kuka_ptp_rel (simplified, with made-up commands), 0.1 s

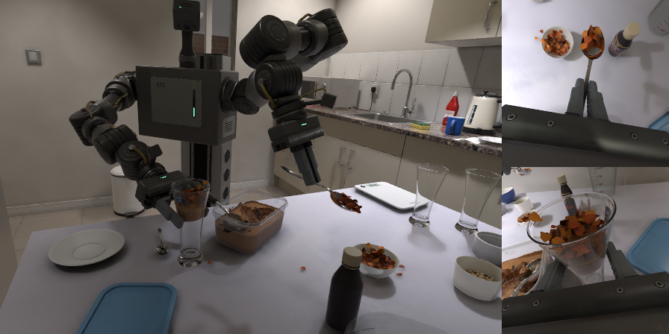R joints 73 -18 -80 50 -23 -3 -113, 604 339 112, 28 88 -37, 95 -30 0, 60. L joints 136 47 -142 92 -84 3 6, 528 570 211, 12 44 -89, 90 -43 -10, 7. Torso joints 601. Camera 1111 634 404, -91 -30 -29, -33 94 6

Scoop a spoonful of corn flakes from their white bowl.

R: PTP_REL {A1 0.11, A2 0.04, A3 0.08, A4 0.14, A5 -0.11, A6 -0.09, A7 0.10}
R: GRIP(50.4)
L: PTP_REL {A1 2.39, A2 -0.98, A3 -0.76, A4 3.78, A5 2.38, A6 0.74, A7 -0.42}
L: GRIP(0.2)
SET_torso({t1 -1.2})
